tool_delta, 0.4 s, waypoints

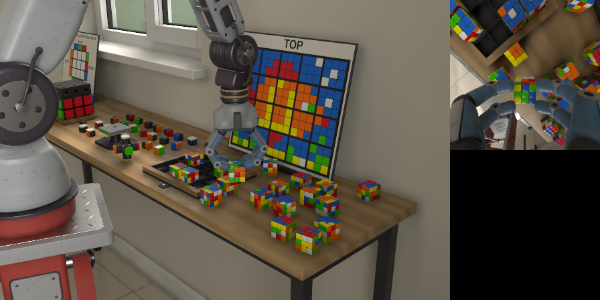R 16 420 1043, 1 100 -1, 100 -1 9, 29, tips 18 -22 130, 18 23 130, -18 22 130, -18 -23 131. Base. Camera 1286, -1 34 94, 100 2 0

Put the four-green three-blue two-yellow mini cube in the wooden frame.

R566432505500501439485t500503498i500492496m500493497r500508496
